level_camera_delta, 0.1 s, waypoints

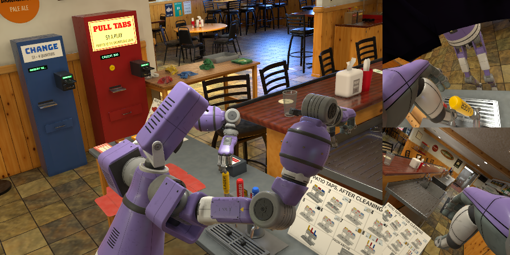R 407 487 1062, 24 93 27, 68 -36 64, 47, tips 15 16 125, 24 77 125, 6 77 125, -10 40 66. L 87 800 1515, 1 100 1, 35 -1 94, 46, tips 14 -16 124, 24 -77 125, 7 -77 125, -10 -40 64. Base. Camera 1143, -3 37 93, 100 8 0

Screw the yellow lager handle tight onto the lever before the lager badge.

R500500501499501500501t500500500i500500500m500500500r500500500 L499499500500500500501t501500500i500501500m500500500r500500501 B500500500
